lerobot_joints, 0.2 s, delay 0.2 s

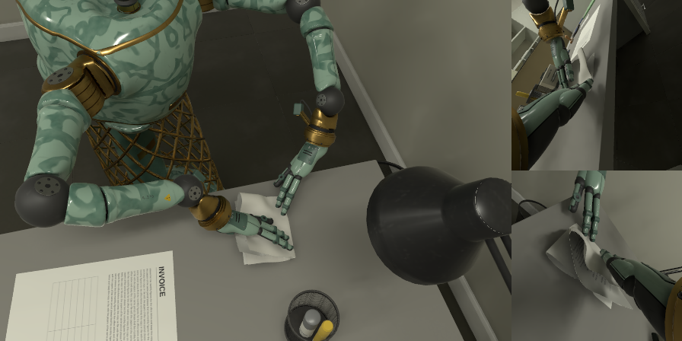R joints 107 55 50 119 -135 -42 57, 418 -180 744, 7 -14 -99, 89 46 0, 25, tips 46 87 62, 23 120 82, 3 129 86. L joints 94 19 61 73 -43 -35 -70, 450 8 736, 16 -3 -99, 5 100 -2, 27, tips 46 -88 62, 22 -122 79, 3 -131 82. Torso joints 552. Camera 602 -443 1505, -29 47 -84, 85 53 0
{"right_j1.pos": 107.4, "right_j2.pos": 55.5, "right_j3.pos": 49.9, "right_j4.pos": 119.4, "right_j5.pos": -135.1, "right_j6.pos": -42.1, "right_j7.pos": 56.7, "right_grip.pos": 31, "right_thumb_x.pos": 46.3, "right_thumb_y.pos": 87.3, "right_thumb_z.pos": 62.3, "right_index_x.pos": 22.7, "right_index_y.pos": 120.2, "right_index_z.pos": 81.7, "right_middle_x.pos": 3.3, "right_middle_y.pos": 128.8, "right_middle_z.pos": 85.9, "left_j1.pos": 94.4, "left_j2.pos": 19.5, "left_j3.pos": 60.9, "left_j4.pos": 73.2, "left_j5.pos": -42.8, "left_j6.pos": -35.1, "left_j7.pos": -69.5, "left_grip.pos": 33, "left_thumb_x.pos": 46.3, "left_thumb_y.pos": -87.7, "left_thumb_z.pos": 62.1, "left_index_x.pos": 22.0, "left_index_y.pos": -122.3, "left_index_z.pos": 79.0, "left_middle_x.pos": 3.3, "left_middle_y.pos": -131.4, "left_middle_z.pos": 82.3, "t1.pos": 551.5}

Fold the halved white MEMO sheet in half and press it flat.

{"right_j1.pos": 103.6, "right_j2.pos": 54.0, "right_j3.pos": 50.0, "right_j4.pos": 116.5, "right_j5.pos": -138.4, "right_j6.pos": -40.2, "right_j7.pos": 58.7, "right_grip.pos": 31, "right_thumb_x.pos": 46.4, "right_thumb_y.pos": 87.2, "right_thumb_z.pos": 62.3, "right_index_x.pos": 22.6, "right_index_y.pos": 120.3, "right_index_z.pos": 81.6, "right_middle_x.pos": 3.9, "right_middle_y.pos": 128.7, "right_middle_z.pos": 85.8, "left_j1.pos": 92.7, "left_j2.pos": 18.1, "left_j3.pos": 60.9, "left_j4.pos": 70.2, "left_j5.pos": -42.6, "left_j6.pos": -35.8, "left_j7.pos": -70.7, "left_grip.pos": 16, "left_thumb_x.pos": 46.6, "left_thumb_y.pos": -87.4, "left_thumb_z.pos": 62.7, "left_index_x.pos": 22.4, "left_index_y.pos": -118.8, "left_index_z.pos": 83.0, "left_middle_x.pos": 4.0, "left_middle_y.pos": -127.1, "left_middle_z.pos": 87.4, "t1.pos": 550.8}
